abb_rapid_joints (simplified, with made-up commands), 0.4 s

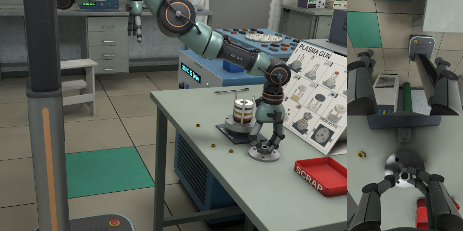R joints 29 22 38 21 -70 -19, 510 -455 28, 0 0 -100, 100 2 0, 11, tips 0 -18 144, 12 12 146, -12 9 146. L joints -23 31 139 30 -109 114, 275 290 225, 0 0 -100, 0 -100 0, 126, tips 0 75 145, 12 -74 147, -12 -74 147. Torso joints 945. Base. Camera -104 -1403 554, 30 88 -37, 95 -30 4
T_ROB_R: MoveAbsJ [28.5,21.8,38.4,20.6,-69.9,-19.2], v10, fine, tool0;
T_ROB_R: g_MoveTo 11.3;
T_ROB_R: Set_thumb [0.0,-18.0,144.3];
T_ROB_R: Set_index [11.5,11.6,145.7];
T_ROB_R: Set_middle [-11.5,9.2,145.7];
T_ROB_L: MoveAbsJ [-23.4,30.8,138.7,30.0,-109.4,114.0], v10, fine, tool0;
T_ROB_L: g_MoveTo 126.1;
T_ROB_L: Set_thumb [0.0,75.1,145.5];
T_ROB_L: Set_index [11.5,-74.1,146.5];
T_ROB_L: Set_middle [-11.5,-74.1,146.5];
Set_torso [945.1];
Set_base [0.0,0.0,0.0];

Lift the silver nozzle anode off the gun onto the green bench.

T_ROB_R: MoveAbsJ [28.7,21.7,38.1,20.4,-69.8,-19.2], v10, fine, tool0;
T_ROB_R: g_MoveTo 16.1;
T_ROB_R: Set_thumb [0.0,-21.4,144.5];
T_ROB_R: Set_index [11.5,14.7,146.0];
T_ROB_R: Set_middle [-11.5,12.4,145.9];
T_ROB_L: MoveAbsJ [-23.3,30.7,138.6,30.0,-109.5,113.9], v10, fine, tool0;
Set_base [0.1,0.0,0.0];
